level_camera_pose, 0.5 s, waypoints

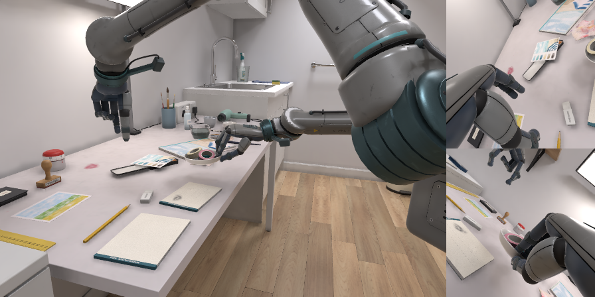R -1 256 840, -58 82 4, -82 -58 0, 0, tips 15 43 120, 21 57 122, 4 54 123, -13 58 119, -28 54 107. L -227 154 696, 4 100 3, 42 1 -91, 63, tips 15 -9 122, 24 -86 123, 6 -86 123, -9 -32 78, -18 -32 70. Camera 340, 0 27 96, 100 -1 0
R500564460442582504418442500000t500500500i500500500m500500500r500500500l500500500 L443539424504600503542501409063t500500500i500500500m500500500r500500500l500500500

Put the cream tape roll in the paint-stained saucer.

R504576470443582511419443510000t500521489i500488496m501493497r500497499 L443539424504600502542500409063r500501499l501500500
